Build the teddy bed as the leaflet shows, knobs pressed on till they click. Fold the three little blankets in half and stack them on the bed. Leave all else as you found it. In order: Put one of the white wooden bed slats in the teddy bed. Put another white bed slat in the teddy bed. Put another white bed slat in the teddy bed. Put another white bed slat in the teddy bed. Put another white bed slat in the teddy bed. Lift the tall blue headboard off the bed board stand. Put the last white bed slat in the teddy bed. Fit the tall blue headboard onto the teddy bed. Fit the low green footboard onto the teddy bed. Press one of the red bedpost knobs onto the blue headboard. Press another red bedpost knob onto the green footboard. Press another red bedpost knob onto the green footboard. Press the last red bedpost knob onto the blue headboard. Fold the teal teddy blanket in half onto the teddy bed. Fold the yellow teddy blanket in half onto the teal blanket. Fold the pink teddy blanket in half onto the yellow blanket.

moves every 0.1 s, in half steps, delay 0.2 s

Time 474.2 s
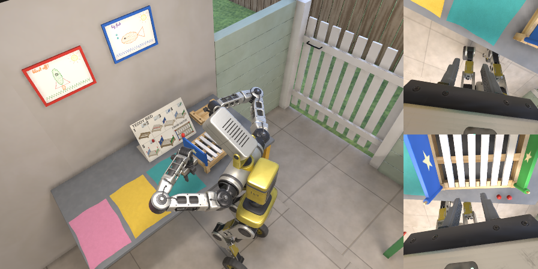C548 R497837550500600500560500580040e558794582 L456837469500600500564500577045e429782399

B504500447
B504500452
B504500457
R497500500 L498500499 B503500463
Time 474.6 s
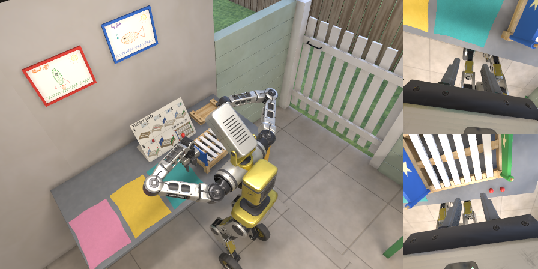C548 R512837557500600500573500568040e578794577 L458837484500600500577500564045e419782421

B503499470
B502499476
B501500483
R498500499 B501501489
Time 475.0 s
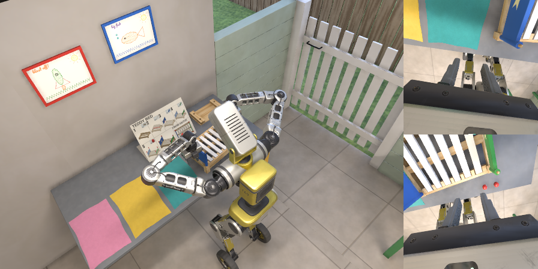C548 R522837560500600500580500560040e591794572 L460837493500600500583500555045e415782436

hold
hold
hold
hold
